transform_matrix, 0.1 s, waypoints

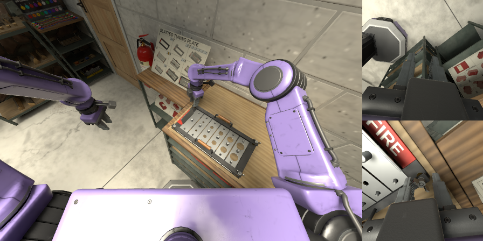R 604 -80 62, 1 0 -100, 91 42 1, 36. L 409 353 130, -1 0 -100, 100 -4 -1, 28. Base. Head 0 58. Camera 119 -1 628, 53 0 -85, 0 -100 0
right matrix: -0.418 0.909 0.008 0.604 0.909 0.418 -0.003 -0.080 -0.006 0.006 -1.000 0.062; gripper: 0.036
left matrix: 0.038 0.999 -0.006 0.409 0.999 -0.038 0.000 0.353 0.000 -0.006 -1.000 0.130; gripper: 0.028
base: 0.000 0.000 0.000
head: -0.003 1.012

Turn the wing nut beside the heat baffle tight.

right matrix: -0.517 0.856 0.003 0.621 0.856 0.517 -0.005 -0.054 -0.006 0.000 -1.000 0.061
left matrix: 0.028 1.000 -0.001 0.409 1.000 -0.028 0.001 0.354 0.001 -0.001 -1.000 0.130
head: -0.005 1.008
